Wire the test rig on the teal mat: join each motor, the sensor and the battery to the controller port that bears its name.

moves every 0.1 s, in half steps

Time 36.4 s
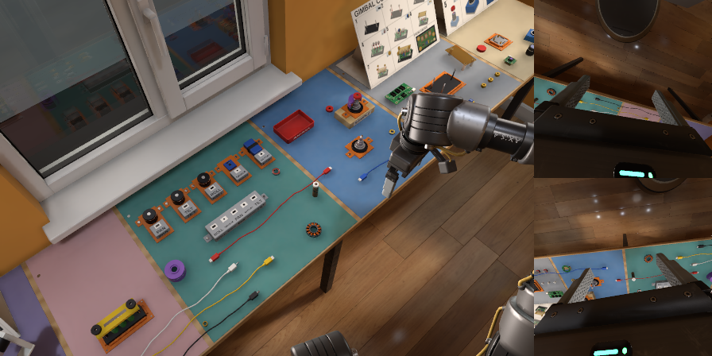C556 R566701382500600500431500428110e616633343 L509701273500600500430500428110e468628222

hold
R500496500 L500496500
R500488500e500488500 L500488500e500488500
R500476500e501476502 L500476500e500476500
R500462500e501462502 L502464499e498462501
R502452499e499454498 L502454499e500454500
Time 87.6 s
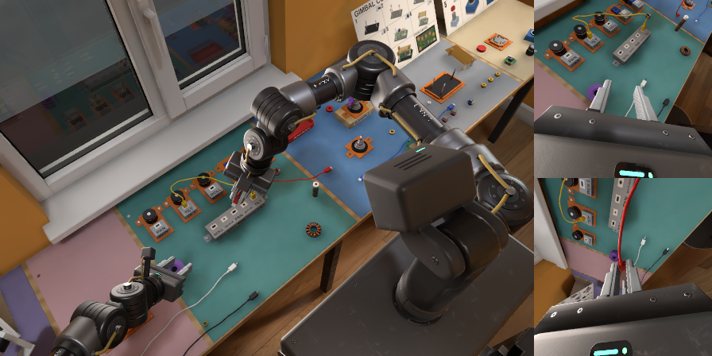C556 R468717383462592493588534468013e545653421 L430744350527568569592502462040e393663252

R537390524532476495500e515344477
R537392524531476493500e523348468
R536392522529478495500e528360462
R529400517525482496500
R520410512517488496500e526412466
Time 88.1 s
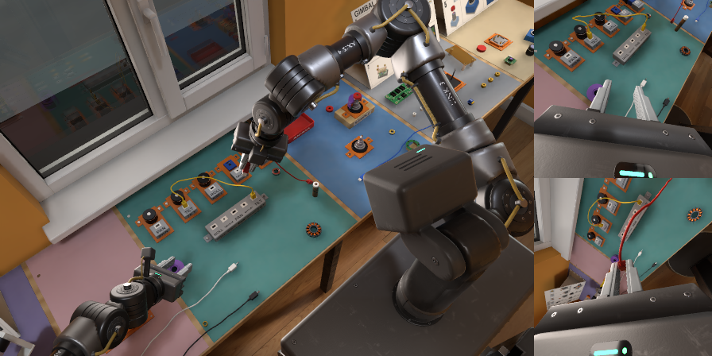C556 R476691388465593509593536493013e551619414 L430743350527568569592502462040e393663252

R511422507e524424466
R501428502503496497500e519438469
R491430492e507452471
R483432483
R473432473 L505502503500502500500
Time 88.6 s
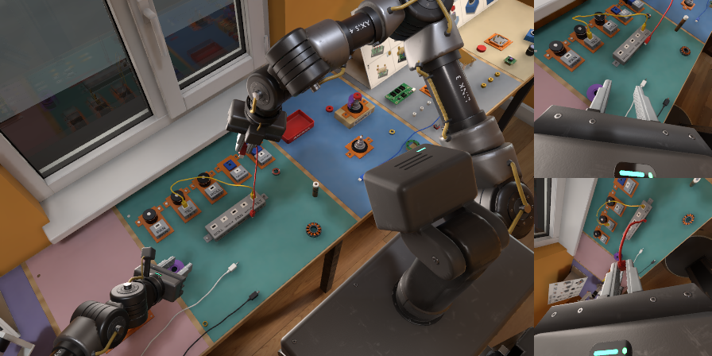C556 R475673387466593510594535496013e554604407 L430743350527568569592502462040e393663252

R466432464 L511504507500506500500
R464434462e481448441 L521506517500510500500
R467438462e486446437 L527510524498516501500
R471448464e485458446 L542514533497522500500
R475462466 L550518540497526500500
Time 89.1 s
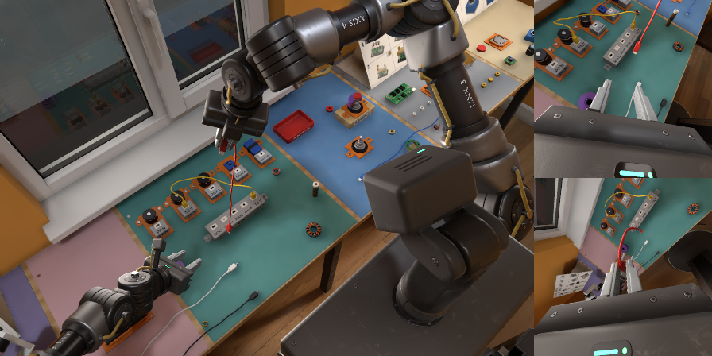C556 R467658377466594510594535496013e549593393 L437746356535568564587502450040e393664260

R480480472 L559520548497530500500
R484492477 L563522552496534501500
R493498485 L560522549496534501500
R501498489 L556518545497530500500e525504588
R507498492 L546514535498524501500
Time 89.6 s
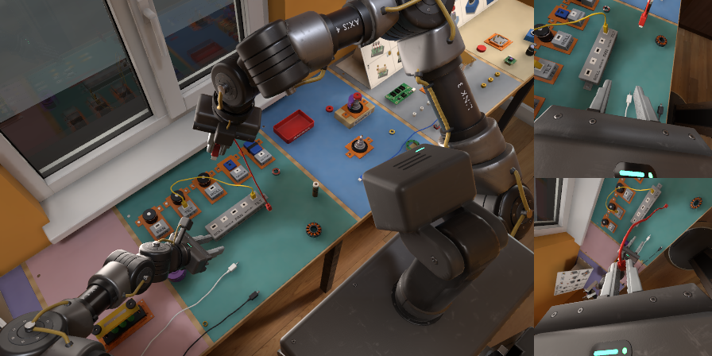C556 R464657373466593510594535496013e546591389 L451751368551570550570500429040e397666282

R507498492 L535512528498520501500
R503500495 L523508520498514501500
R502500496 L514506512500508500500
L507502505
hold
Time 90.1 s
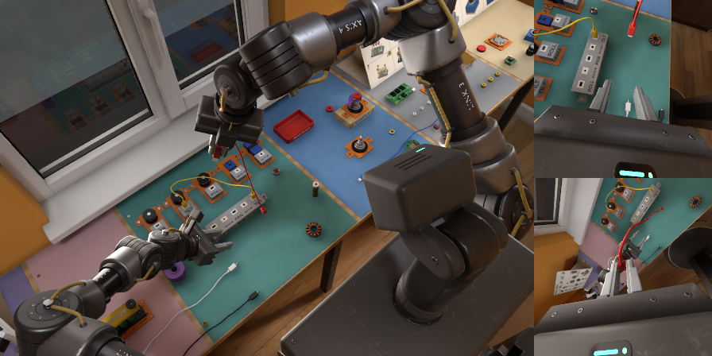C556 R465657372466593510594535496013e546591389 L456753372555571545563500423040e401667291

hold
hold
hold
hold
hold
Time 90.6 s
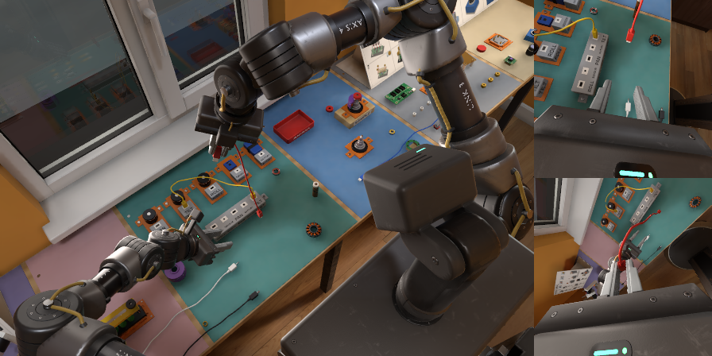C556 R465657372466593510594535496013e547591389 L456753372555571545564500423040e401667291

hold
hold
hold
hold
hold
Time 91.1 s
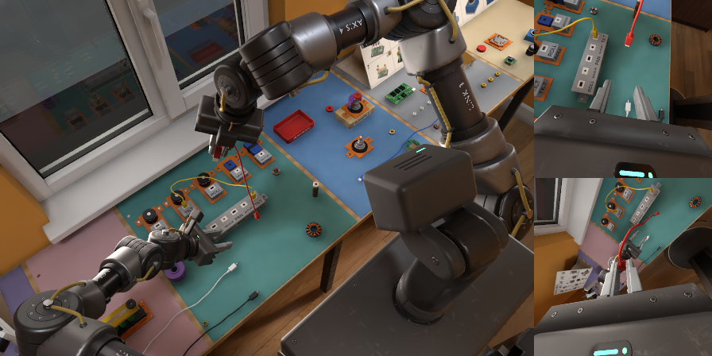C556 R465657372466593510594535496013e547591389 L456753371555571545564500423040e401667291

hold
hold
hold
hold
hold
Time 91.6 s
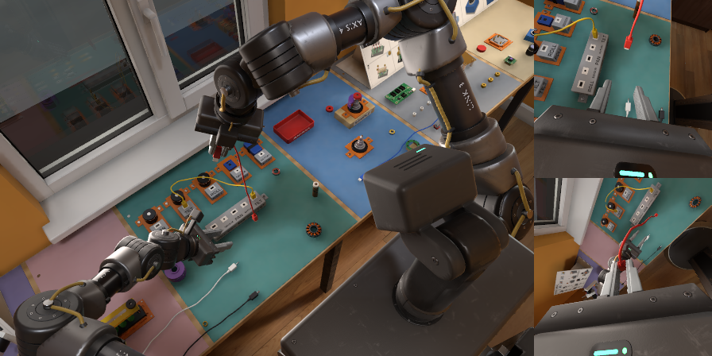C556 R465657372466593510594535496013e547591389 L456753371555571545564500423040e401667291

hold
hold
hold
hold
hold
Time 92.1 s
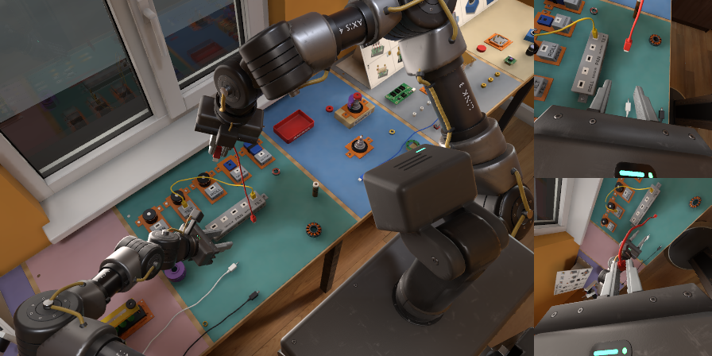C556 R465657372466593510594535496013e547591389 L456753371555571545564500423040e401667291

hold
hold
hold
hold
hold
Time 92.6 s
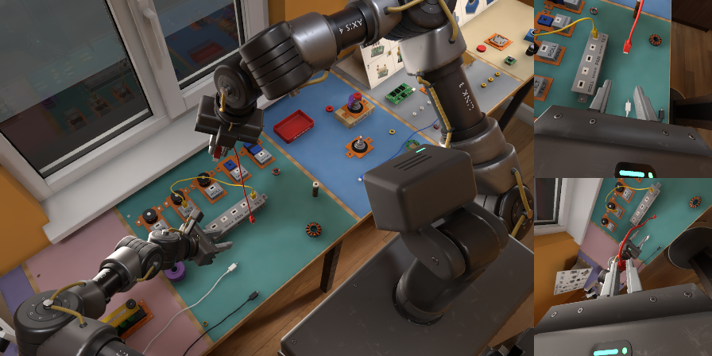C556 R465657372466593510594535496013e547591389 L456753371555571545564500423040e401667291

hold
hold
hold
hold
hold
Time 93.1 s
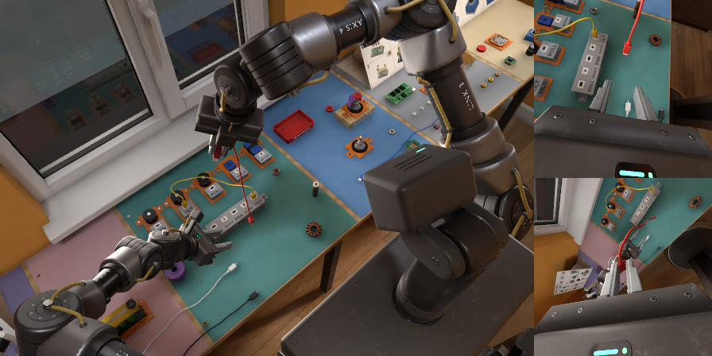C556 R465657372466593510594535496013e547591389 L456753371555571545564500423040e401667291

hold
hold
hold
hold
hold
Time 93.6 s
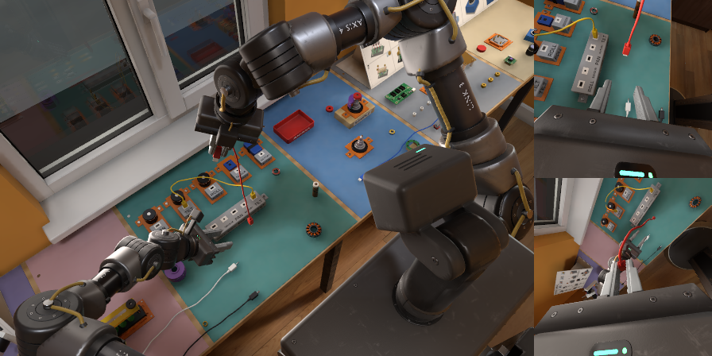C556 R465657372466593510594535496013e547591389 L456753371555571545564500423040e401667291

hold
hold
hold
hold
hold
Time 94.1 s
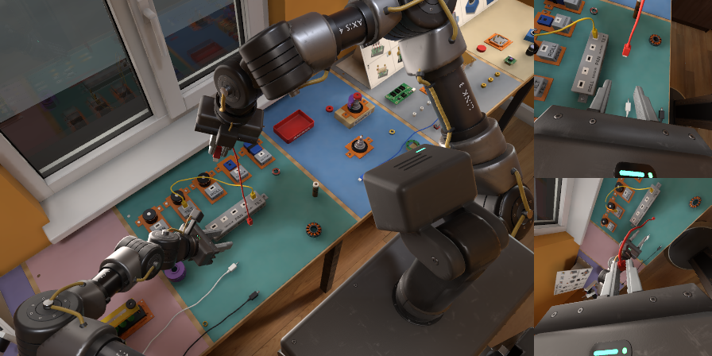C556 R465657372466593510594535496013e547591389 L456753371555571545564500423040e401667291

L508502507
L517506515
L531510529500502503500
L543514540500502503486
L554516549
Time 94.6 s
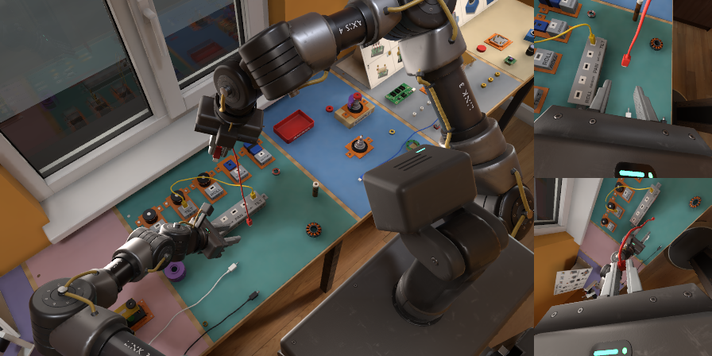C556 R465657372466593510594535496013e547591389 L462755378554571545563501422037e404669297

L558516550501500502500
L551510544
L539504533
L525500521501500502500
L514500512
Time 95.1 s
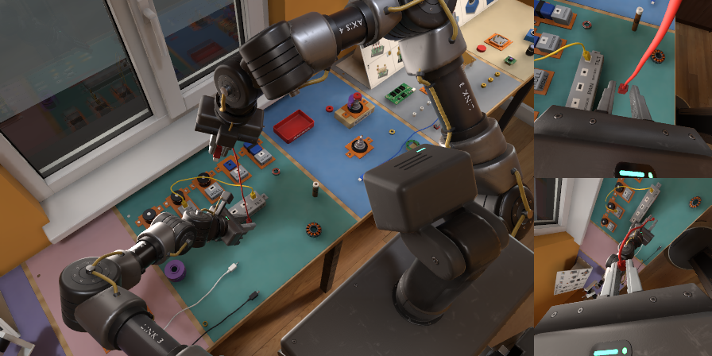C556 R465656372466593510594535496013e547591389 L473757386554571545563502422026e411673307

L505500503
hold
L500500500500500500474
hold
hold
hold
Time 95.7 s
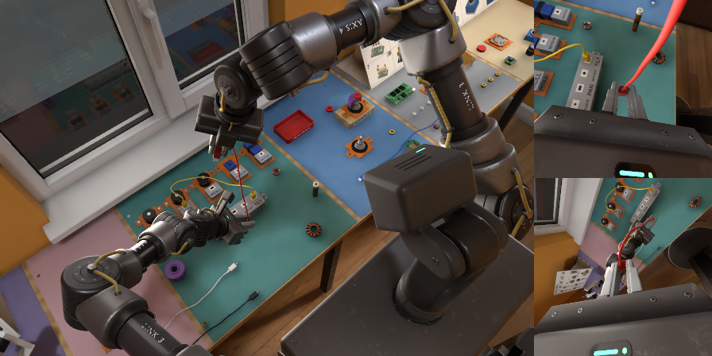C556 R465657372466593510594535496013e547591389 L473757387554572545563502422014e411673308

hold
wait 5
R499510506503498500500 L494496499500496500500
R497522512507496499500 L489492499500490500500
R493542526514490499500 L476486499500480500500
R489558537522486498500 L466482499500472500500e480488472
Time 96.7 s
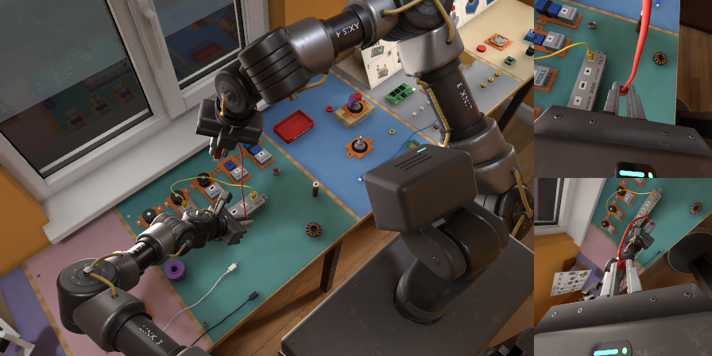C556 R465661374466593513594534500013e545592389 L471756387550572548568502426013e410672306

R488576548526482497500 L455476498500466500500e478486469
R485586555530480496500 L450474499502462499500e476488463
R485592558533478497500 L449472497502458499500e478486466
R485592558533478497500 L449472497502458499500e479484468
R482592558532478498500 L448472496500458500500e482490468
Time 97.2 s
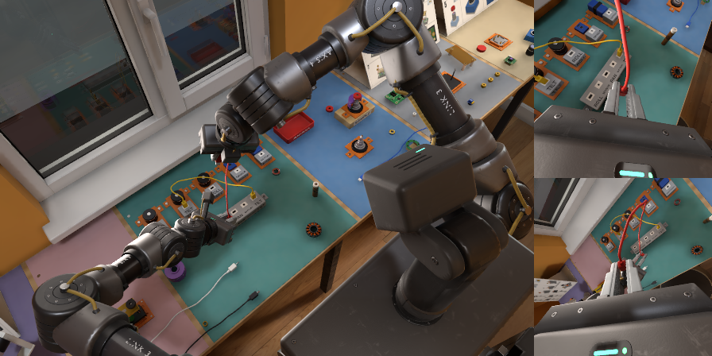C556 R461682387465589530593528525013e537601392 L459749386533571563588502452013e404669298

R484592559530478496500 L445472495500458500500e486490473
R479592558529480497500 L446472497500458500500e489484480
R477596557526482497500 L448474496500458500500
R471594554522486498500 L448474496500458500500
R470596555519488498500e460572511 L447474494500458500500
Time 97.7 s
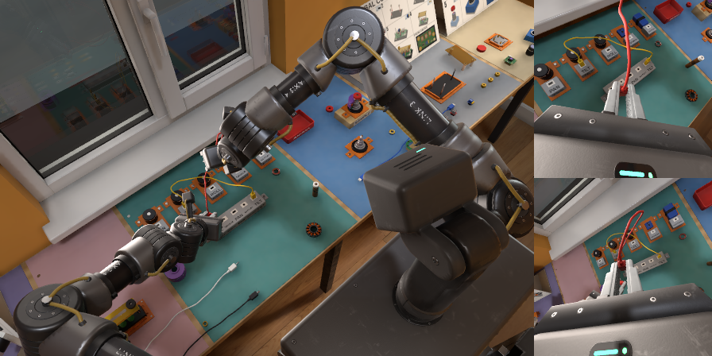C556 R455705402462581544588517545013e527616396 L445743385508571570599501487013e401665292

R469594553517488499500e463574509 L447478494500458500500
R467596552517488499500e471588518 L448482493500458500500
R467594552517488499500e479602525 L451488493501460502500
R467596555517488499500e487612528 L452492495501460502500
R467596555518488501500e493618526 L451496493500458500500
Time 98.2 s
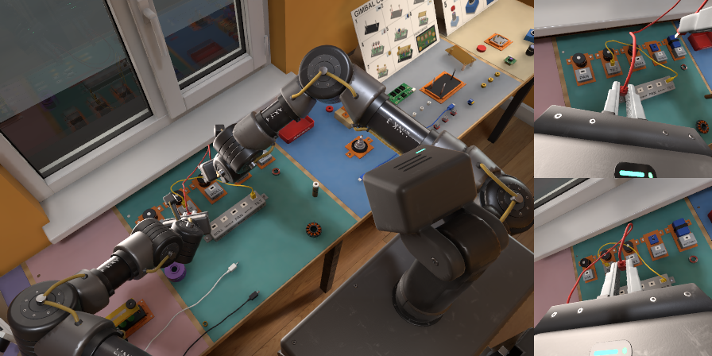C556 R448726413459576550583509555013e520639400 L433739383486570570598501519013e402662293

R469596553516488500500e495616522 L451498493500458500500
R469596548516490500500e497614512 L453498492500458500500
R473596543513492500500e501608507 L454500491500460500500
R478596533508494501500e504606499 L457510494500462500500
R484590525506496501500 L461524496500468500500
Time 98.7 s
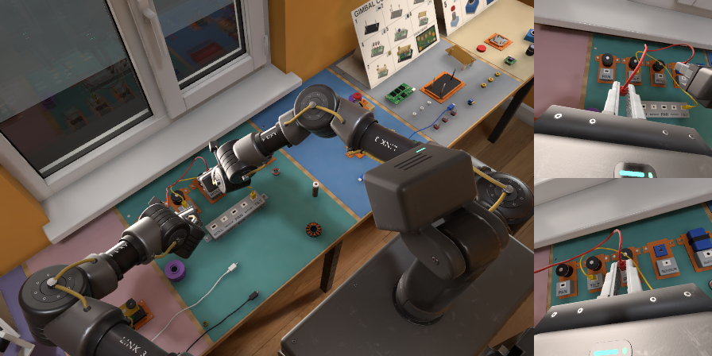C556 R440751425455570556578501562013e519666402 L421738381463570562586500551013e405661300

R490574516 L470542501500478500500
R493558508e505560491 L477554503500486500500
R497538503 L487550503
R501524502 L494536505
R501510502 L500518503
